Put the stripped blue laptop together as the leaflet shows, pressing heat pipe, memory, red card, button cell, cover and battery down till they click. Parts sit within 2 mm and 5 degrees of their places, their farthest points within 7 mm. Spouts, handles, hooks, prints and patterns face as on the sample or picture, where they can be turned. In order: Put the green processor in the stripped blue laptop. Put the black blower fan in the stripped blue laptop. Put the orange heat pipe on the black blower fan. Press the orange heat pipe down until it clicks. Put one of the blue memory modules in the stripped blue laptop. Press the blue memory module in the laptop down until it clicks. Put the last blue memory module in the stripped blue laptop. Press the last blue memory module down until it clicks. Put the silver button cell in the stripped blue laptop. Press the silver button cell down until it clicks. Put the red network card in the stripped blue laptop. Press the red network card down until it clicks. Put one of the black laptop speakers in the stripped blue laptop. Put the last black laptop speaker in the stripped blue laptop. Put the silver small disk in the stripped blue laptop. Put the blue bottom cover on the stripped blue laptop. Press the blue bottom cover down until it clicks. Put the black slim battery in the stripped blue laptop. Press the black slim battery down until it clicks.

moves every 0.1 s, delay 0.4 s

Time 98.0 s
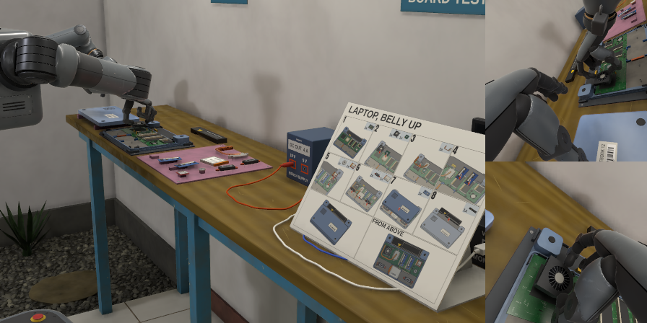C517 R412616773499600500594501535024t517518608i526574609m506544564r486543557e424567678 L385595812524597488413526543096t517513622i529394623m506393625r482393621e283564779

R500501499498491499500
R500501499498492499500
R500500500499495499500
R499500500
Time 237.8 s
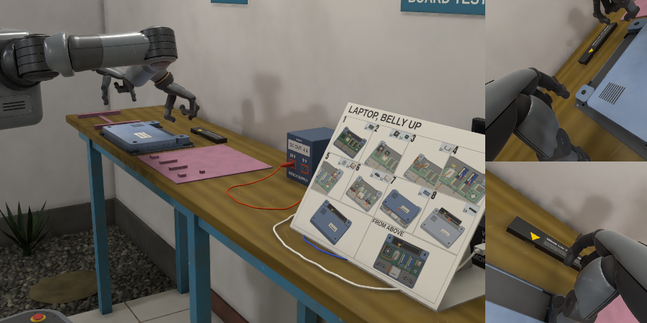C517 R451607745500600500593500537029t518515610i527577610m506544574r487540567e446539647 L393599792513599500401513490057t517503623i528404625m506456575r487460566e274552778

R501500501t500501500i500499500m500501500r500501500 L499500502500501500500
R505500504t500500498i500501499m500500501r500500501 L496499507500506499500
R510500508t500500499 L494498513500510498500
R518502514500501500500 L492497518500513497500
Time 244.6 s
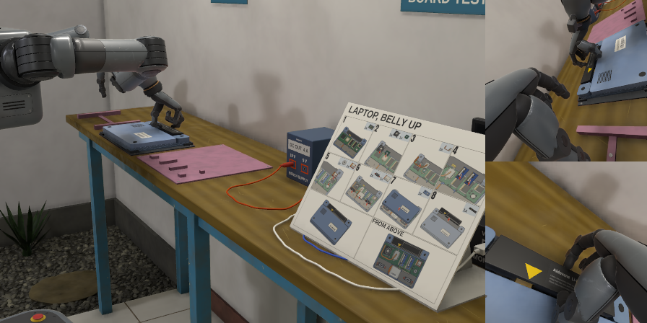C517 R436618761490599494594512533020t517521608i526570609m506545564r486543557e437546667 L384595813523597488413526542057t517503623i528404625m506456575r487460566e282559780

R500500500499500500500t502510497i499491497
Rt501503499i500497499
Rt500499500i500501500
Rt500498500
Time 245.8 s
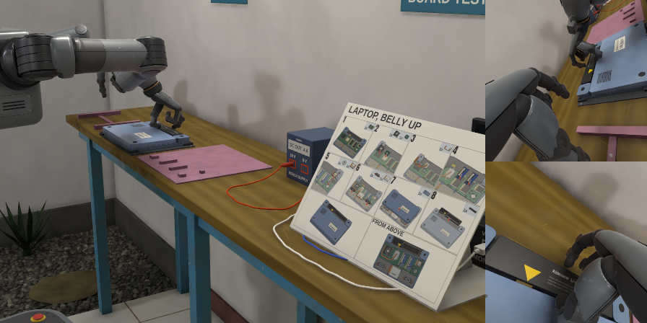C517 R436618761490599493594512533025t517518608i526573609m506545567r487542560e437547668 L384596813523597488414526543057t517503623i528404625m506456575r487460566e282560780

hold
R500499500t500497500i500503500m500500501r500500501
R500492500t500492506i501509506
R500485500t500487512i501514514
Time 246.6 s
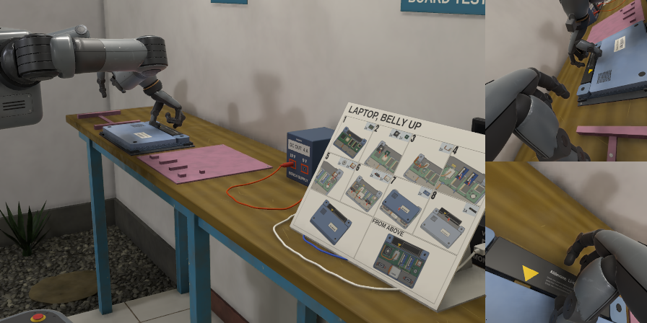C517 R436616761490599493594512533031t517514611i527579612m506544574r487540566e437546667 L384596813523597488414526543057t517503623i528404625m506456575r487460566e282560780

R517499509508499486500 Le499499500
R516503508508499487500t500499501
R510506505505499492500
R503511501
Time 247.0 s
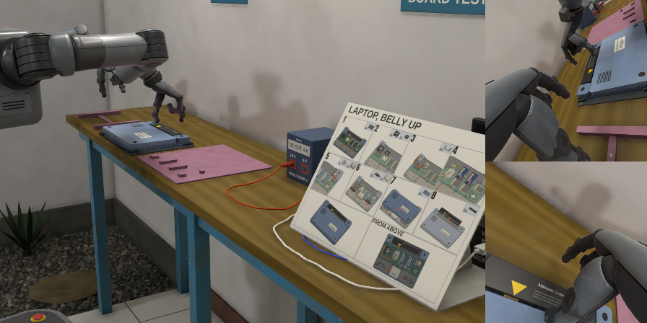C517 R441609763502600500594499534047t517504623i528590625m506544574r487540566e438541666 L384596813523597488414526543057t517503623i528404625m506456575r487460566e282560780

R501510501501500499500
R500510500
R500511499
R500515499
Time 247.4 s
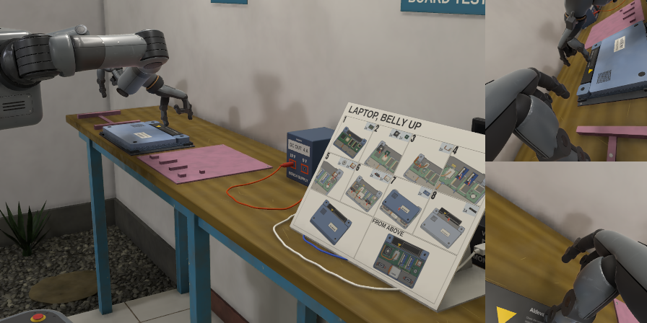C517 R446610766514599507592484535048t517503624i527590625m506544575r487540566e438542667 L384596813523597488414526543057t517503623i528404625m506456575r487460566e282559780

R501517499t501500500
R501521499
R501524499499500499500
R500526499 L502502502
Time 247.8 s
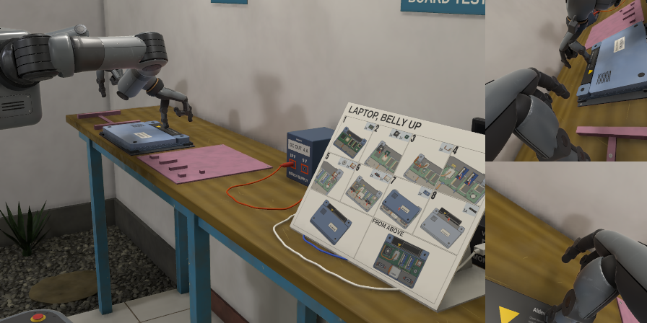C517 R446612766514599508592484534048t516503624i527590625m506544575r487540566e438544667 L384595813523597488414526543057t517503623i528404625m506456575r487460566e282559780

R501527498
R501526498t503500500
R501526498
hold
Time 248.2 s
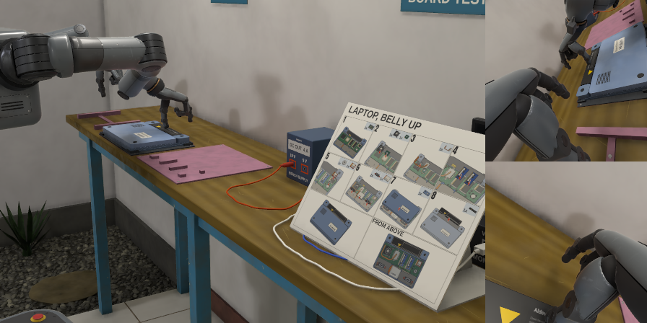C517 R446612766512599509593486535048t515503623i527590625m506544575r487540566e438545667 L383595812524597488414526543057t517503623i528404625m506456575r487460566e282559780

R501524498t504499501
R501518498
R501508499
R501492499t503498501
R498475499e501484498
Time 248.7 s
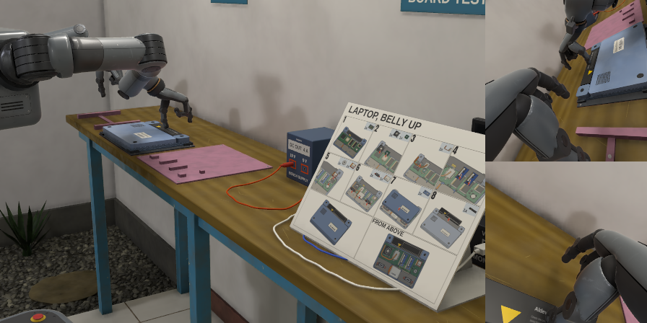C517 R446613766511599508593487535047t516503623i527590625m506544575r487540566e438545667 L383595812524596488414526543057t517503623i528404625m506456575r487460566e282559780

R492461495t500500501e502479496
R483460490t498501500e503480493
R475468485e503482492
R470477483e501485495
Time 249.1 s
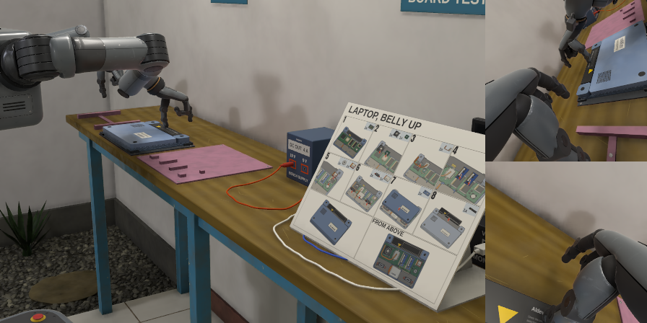C517 R446608766513599507593486535049t519502624i527590625m506544575r487540566e438542666 L384596813523597488413526543057t517503623i528404625m506456575r487460566e282559780

R475485486
R483491490
R491496494
hold
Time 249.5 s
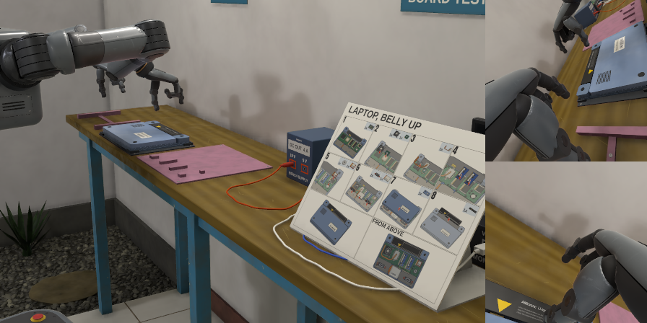C517 R437595761514599508592484535048t517503624i527590625m506544575r487540566e439536663 L384595813523597488414526543057t517503623i528404625m506456575r487460566e282559780

hold
hold
hold
hold
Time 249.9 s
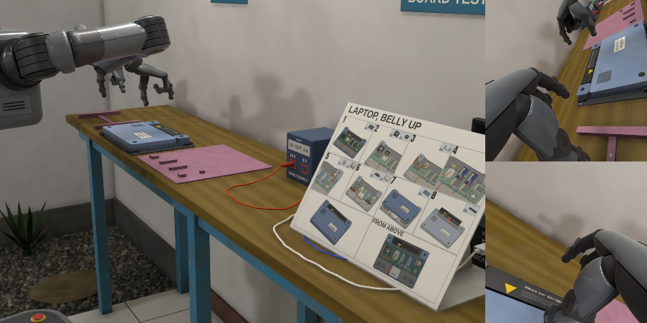C517 R431591757514599508592484535048t517503624i527590625m506544575r487540566e440533662 L384595813523597488414526543057t517503623i528404625m506456575r487460566e282559780

hold
hold
hold
hold
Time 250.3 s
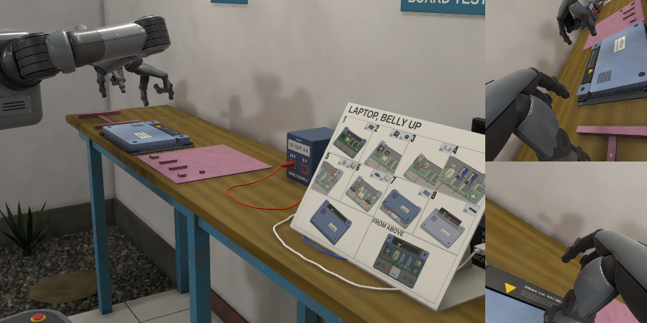C517 R431591757514599508592484535048t517503624i527590625m506544575r487540566e440533662 L384595813523597488414526543057t517503623i528404625m506456575r487460566e282559780

hold
hold
hold
hold
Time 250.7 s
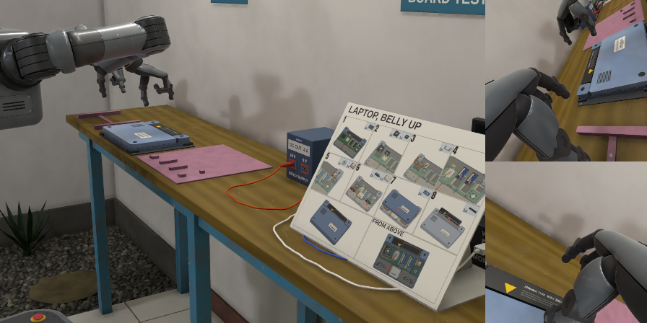C517 R431591757514599508592484535048t517503624i527590625m506544575r487540566e440533662 L384595813523597488414526543057t517503623i528404625m506456575r487460566e282559780

done
